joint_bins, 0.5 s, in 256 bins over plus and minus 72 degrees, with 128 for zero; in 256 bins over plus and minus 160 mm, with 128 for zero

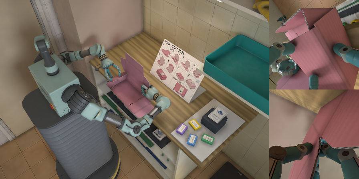R joints 33 30 -22 69 144 -97 -140, 533 -140 901, 5 98 -20, -99 7 9, 0, tips 0 -10 144, 3 3 141, -7 4 143. L joints 34 37 -37 108 114 -91 -20, 437 79 897, -3 -75 -66, 2 66 -75, 71, tips 0 44 147, 38 -22 147, -36 -22 146. Torso joints 386. Base. Camera -184 -1024 2191, 38 53 -76, 77 -63 -5

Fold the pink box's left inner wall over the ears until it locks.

128 128 128 128 128 128 128 12 128 128 128 128 128 128 128 128 128 135 129 121 128 129 123 137 154 128 132 128 132 126 128 121 124 127 128 128 128 128
